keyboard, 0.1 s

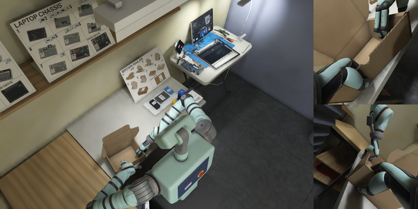R -87 1570 725, -18 98 -12, -82 -22 -52, 29, tips 13 29 105, 18 70 105, 3 71 106. L -193 1583 614, 4 100 -6, 54 -8 -84, 0, tips 13 -31 104, 17 -40 104, 3 -40 102. Base. Camera 1597, 1 81 59, 100 -1 0

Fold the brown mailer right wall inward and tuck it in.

R> f1 i2 l3 x4 middle 0 0 -1
